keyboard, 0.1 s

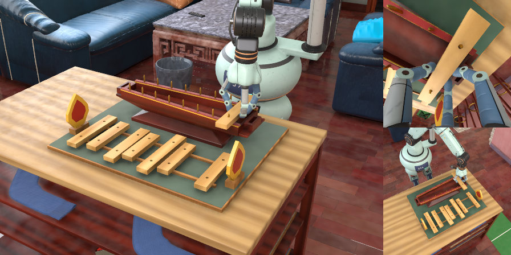R 142 594 1159, -2 100 1, 86 2 -50, 32, tips 0 -33 147, 12 12 145, -17 13 144. Base. Camera 711, 0 49 87, 100 -1 0

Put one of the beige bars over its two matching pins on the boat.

> x15 thumb 0 -6 2 index 2 4 2 middle -1 2 1
